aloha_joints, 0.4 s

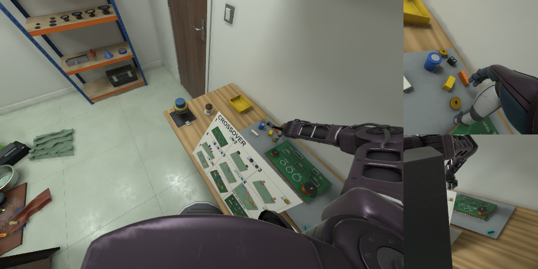R joints 74 56 -123 72 36 -34 102, 519 -430 74, 0 0 -100, 80 -61 0, 66, tips 12 0 105, 20 79 105, 5 78 105, -8 33 55, -18 33 50. Torso joints 799. Base. Camera 121 -3 707, 54 0 -84, 0 -100 0
[1.288, 0.970, -2.148, 1.254, 0.635, -0.595, 1.785, 0.82, 0.012, 0.000, 0.105, 0.020, 0.079, 0.105, 0.005, 0.078, 0.105, -0.008, 0.033, 0.055, -0.018, 0.033, 0.050, 0.799, 0.000, 0.000, 0.000]

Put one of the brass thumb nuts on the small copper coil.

[1.248, 0.948, -2.137, 1.214, 0.617, -0.574, 1.807, 0.66, 0.012, 0.008, 0.105, 0.020, 0.069, 0.105, 0.005, 0.069, 0.105, -0.008, 0.034, 0.056, -0.018, 0.033, 0.050, 0.799, 0.000, 0.000, 0.000]
